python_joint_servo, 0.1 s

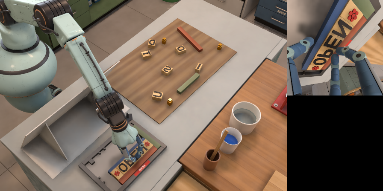R joints 101 61 66 18 31 -21, -155 -739 48, -3 -42 -91, -2 -91 42, 36, tips 0 -58 147, 9 5 147, -9 5 146. Torso joints 279. Base. Camera -575 -1094 1116, 49 37 -79, 61 -79 1
arm.servo_j([1.757, 1.061, 1.145, 0.315, 0.549, -0.367])
arm.gripper.move(0.036)
arm.move_thumb(0.000, -0.058, 0.147)
arm.move_index(0.009, 0.005, 0.147)
arm.move_middle(-0.009, 0.005, 0.146)
torso.move(0.279)
base.move(0.000, 0.000, 0.000)

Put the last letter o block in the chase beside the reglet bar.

arm.servo_j([1.759, 1.035, 1.158, 0.309, 0.560, -0.364])
arm.move_thumb(0.000, -0.059, 0.147)
arm.move_middle(-0.008, 0.005, 0.147)
